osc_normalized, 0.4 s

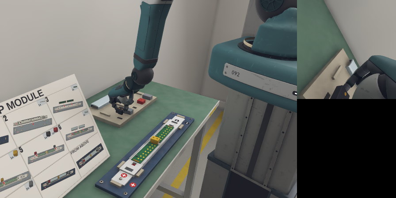R -42 -546 62, -32 -9 -94, 23 -97 2, 14, tips 15 26 124, 15 67 125, 7 44 64. Base. Camera 681 183 606, -70 -57 -43, -66 75 9

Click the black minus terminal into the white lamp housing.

[0.081, 0.425, 0.118, 0.004, -0.003, 0.002, 1.00, 0.000, 0.000, 0.000, 0.000, 0.000, 0.000, 0.000, 0.006, -0.003, 0.000, 0.000, 0.000]
